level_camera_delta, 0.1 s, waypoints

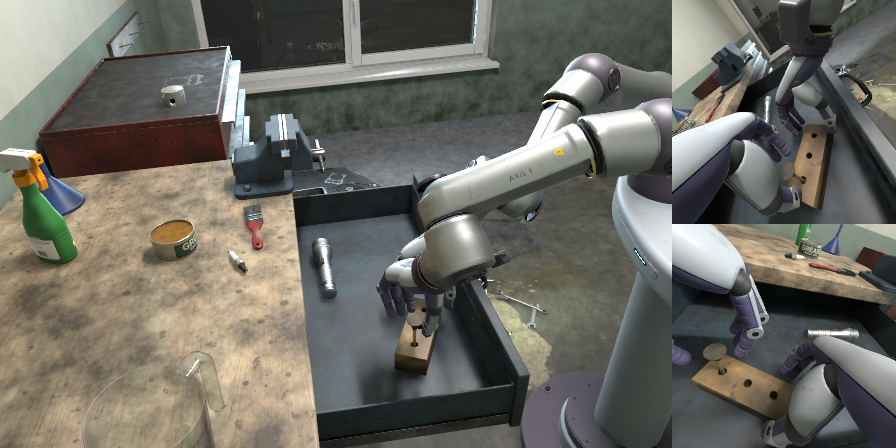R 121 684 761, 4 94 -34, -93 16 32, 72, tips 17 8 137, 26 94 138, 5 97 138, -16 97 134. L 94 634 664, 0 100 0, 44 0 -90, 44, tips 16 -21 136, 25 -81 138, 5 -82 137, -15 -82 134. Camera 738, -4 55 83, 100 7 0

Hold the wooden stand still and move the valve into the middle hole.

R497521493500500500485t500508500i500491500m500492500r500492500 L500531500500499500490t500495500i500506500m500507500r500508500
